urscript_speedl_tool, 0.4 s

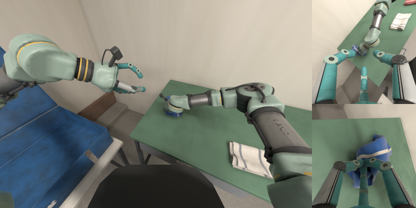R 98 513 543, -1 72 69, 95 -21 24, 0, tips 0 -9 144, 7 3 144, -7 3 143. L -67 206 332, 74 53 42, 51 -4 -86, 50, tips 0 33 147, 28 -16 147, -28 -16 147. Base. Head 0 42. Camera 1375, 0 67 74, 100 0 0

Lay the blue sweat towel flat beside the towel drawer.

speedl(in_tool([0.037, 0.013, -0.064, -0.01, 0.00, -0.01]), a=5) # right
rq_move(196) # right
set_thumb([0.000, 0.000, 0.000]) # right
set_index([0.000, 0.000, 0.000]) # right
set_middle([0.000, 0.000, 0.000]) # right
speedl(in_tool([0.000, 0.000, 0.000, 0.00, 0.00, 0.00]), a=5) # left
rq_move(166) # left
set_thumb([0.000, 0.000, 0.000]) # left
set_index([0.000, 0.000, 0.000]) # left
set_middle([0.000, 0.000, 0.000]) # left
set_base([0.000, 0.000, 0.000])
set_head([0.00, 0.00])
